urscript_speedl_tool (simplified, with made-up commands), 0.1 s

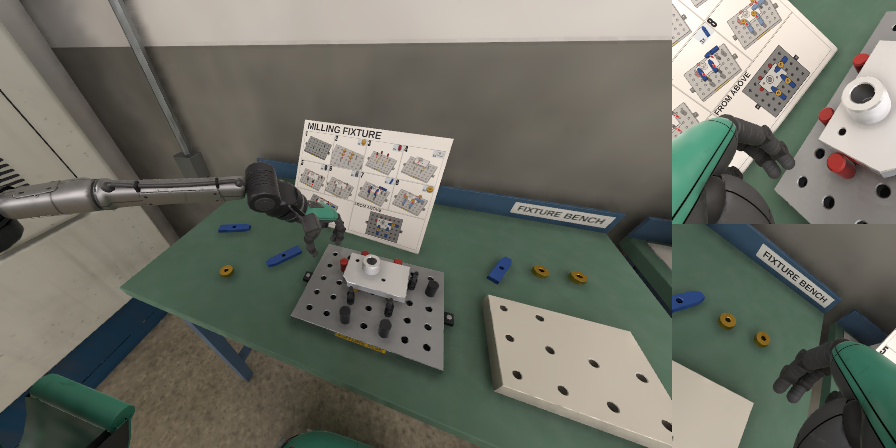R 494 297 130, 0 100 0, 42 1 91, 48, tips 15 15 124, 24 78 126, 6 78 125, -10 40 66, -21 39 60. L -34 384 366, 0 100 -1, -74 -1 -67, 48, tips 15 -15 124, 24 -78 126, 6 -78 125, -10 -40 66, -21 -39 60. Base. Head 15 35. Camera 472, -2 66 75, 100 2 0

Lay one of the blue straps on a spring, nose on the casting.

right: speedl(in_tool([-0.001, -0.003, -0.001, 0.00, 0.00, 0.00]), a=5)
right: rq_move(128)
right: set_thumb([0.000, 0.000, 0.000])
right: set_index([0.000, 0.000, 0.000])
right: set_middle([0.000, 0.000, 0.000])
right: set_ring([0.000, 0.000, 0.000])
right: set_little([0.000, 0.000, 0.000])
left: speedl(in_tool([0.000, 0.000, 0.000, 0.00, 0.00, 0.00]), a=5)
left: rq_move(129)
left: set_thumb([0.000, 0.000, 0.000])
left: set_index([0.000, 0.000, 0.000])
left: set_middle([0.000, 0.000, 0.000])
left: set_ring([0.000, 0.000, 0.000])
left: set_little([0.000, 0.000, 0.000])
set_base([-0.196, -0.095, 0.39])
set_head([0.00, 0.00])
